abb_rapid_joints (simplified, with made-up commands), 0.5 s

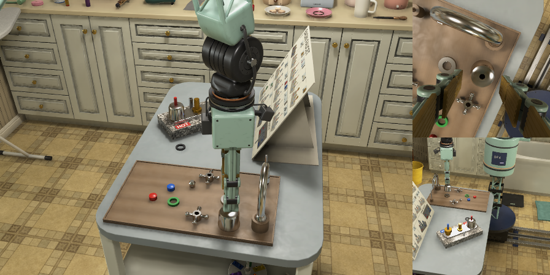R joints 31 44 121 4 14 40, 586 -330 112, 1 1 -100, -97 -26 -1, 65. Torso joints 290. Base. Camera -140 -466 765, 80 21 -56, 23 -97 -3
MoveAbsJ [31.1,44.0,121.5,3.7,14.4,40.4], v10, fine, tool0;
g_MoveTo 64.5;
Set_torso [289.9];
Set_base [0.0,0.0,0.0];

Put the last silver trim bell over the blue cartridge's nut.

MoveAbsJ [30.9,45.2,121.3,0.6,13.6,43.6], v30, fine, tool0;
